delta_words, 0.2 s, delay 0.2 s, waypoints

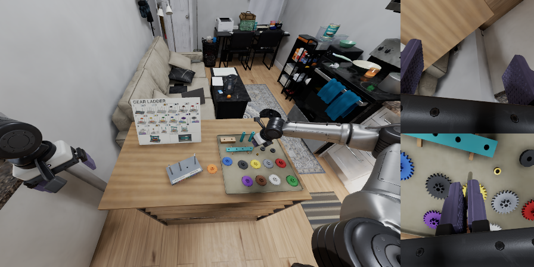R 313 606 439, -11 97 23, 90 0 44, 7. L -378 375 161, 0 100 0, -77 0 -64, 94. Base. Head -40 50. Camera 751, 0 77 64, 100 0 0

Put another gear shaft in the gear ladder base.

R left 100 up 11 near 23 tipaway 1 close 7 L down 1 B500500500 E500500
